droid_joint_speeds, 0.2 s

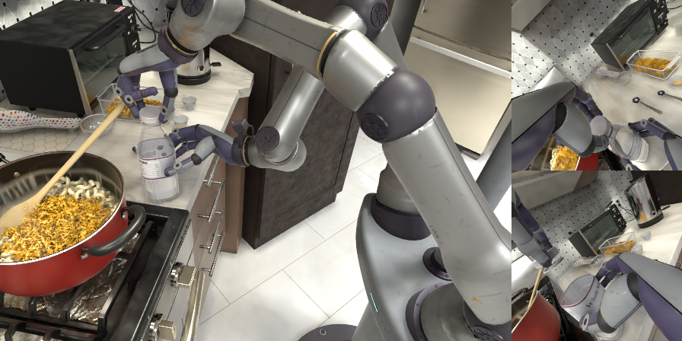R joints -31 36 114 62 -65 31, 591 -104 89, 88 32 -35, 34 -94 1, 61, tips 17 9 137, 26 87 138, 6 86 138, -14 81 134. L joints -43 48 53 -36 58 28, 611 -94 205, 8 4 -100, -94 34 -6, 33, tips 16 -26 137, 25 -75 137, 6 -75 138, -11 -27 70. Camera 432 522 579, -3 -77 -64, -100 0 6

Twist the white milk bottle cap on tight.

[0.00, 0.00, 0.00, 0.00, 0.00, 0.00, 0.56, 0.000, 0.000, 0.000, 0.000, 0.000, 0.000, 0.000, 0.000, 0.000, 0.000, 0.000, 0.000, 0.00, 0.00, 0.00, 0.00, 0.00, 0.00, 0.83, 0.000, 0.000, 0.000, 0.000, 0.000, 0.000, 0.000, 0.000, 0.000, 0.000, 0.000, 0.000]
